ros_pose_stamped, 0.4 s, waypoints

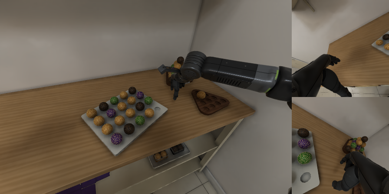R 578 -291 81, 0 0 -100, 97 -24 0, 40, tips 15 9 125, 15 85 126, 6 43 74, -10 40 66, -22 39 59. L 318 282 242, 0 0 -100, -88 -48 0, 96, tips 15 12 123, 21 -106 124, 4 -106 125, -13 -107 122, -28 -104 102. Base. Head -15 33. Camera 139 -23 451, 74 -21 -63, -25 -97 3
right_pose: {position: {x: 0.5779, y: -0.2905, z: 0.0813}, orientation: {x: 0.787, y: 0.618, z: 0.001, w: 0.002}}
right_gripper: {position: 0.0400}
right_thumb: {thumb_x: 0.0149, thumb_y: 0.0090, thumb_z: 0.1246}
right_index: {index_x: 0.0146, index_y: 0.0845, index_z: 0.1255}
right_middle: {middle_x: 0.0062, middle_y: 0.0434, middle_z: 0.0741}
right_ring: {ring_x: -0.0098, ring_y: 0.0399, ring_z: 0.0657}
right_little: {little_x: -0.0218, little_y: 0.0393, little_z: 0.0595}
left_pose: {position: {x: 0.3177, y: 0.2816, z: 0.2424}, orientation: {x: 0.860, y: -0.510, z: 0.001, w: 0.001}}
left_gripper: {position: 0.0960}
left_thumb: {thumb_x: 0.0151, thumb_y: 0.0120, thumb_z: 0.1231}
left_index: {index_x: 0.0211, index_y: -0.1057, index_z: 0.1242}
left_middle: {middle_x: 0.0040, middle_y: -0.1062, middle_z: 0.1253}
left_ring: {ring_x: -0.0125, ring_y: -0.1069, ring_z: 0.1215}
left_little: {little_x: -0.0281, little_y: -0.1044, little_z: 0.1022}
base: {forward: 0.0000, left: 0.0000, turn_left: 0.000}
head: {pan: -0.255, tilt: 0.570}

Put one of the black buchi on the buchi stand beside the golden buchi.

right_pose: {position: {x: 0.5708, y: -0.1326, z: 0.0806}, orientation: {x: 0.781, y: 0.625, z: 0.003, w: 0.000}}
right_gripper: {position: 0.0403}
right_thumb: {thumb_x: 0.0149, thumb_y: 0.0085, thumb_z: 0.1245}
right_index: {index_x: 0.0146, index_y: 0.0847, index_z: 0.1255}
right_middle: {middle_x: 0.0062, middle_y: 0.0432, middle_z: 0.0738}
right_ring: {ring_x: -0.0099, ring_y: 0.0405, ring_z: 0.0648}
right_little: {little_x: -0.0216, little_y: 0.0393, little_z: 0.0597}
left_pose: {position: {x: 0.3180, y: 0.2824, z: 0.2418}, orientation: {x: 0.860, y: -0.510, z: 0.001, w: 0.001}}
base: {forward: 0.0000, left: -0.0001, turn_left: 0.000}
head: {pan: -0.257, tilt: 0.570}
